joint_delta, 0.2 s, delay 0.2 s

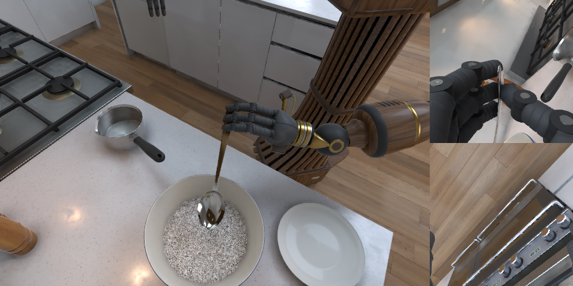R joints 53 0 61 0 -114 -90, 699 -238 194, 0 0 -100, 0 100 0, 126, tips 0 -75 145, 23 74 147, 0 74 147, -23 74 147. L joints -20 51 97 21 27 54, 568 436 210, 94 -31 14, -2 -47 -88, 0, tips 0 7 143, 23 -8 147, 0 -6 146, -23 -6 146. Torso joints 916. Camera 685 786 598, -14 -60 -79, -98 20 2

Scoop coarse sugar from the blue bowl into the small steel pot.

R499499502500499500500 L516501467473511662500t500475485i500522488m500517491r500518491
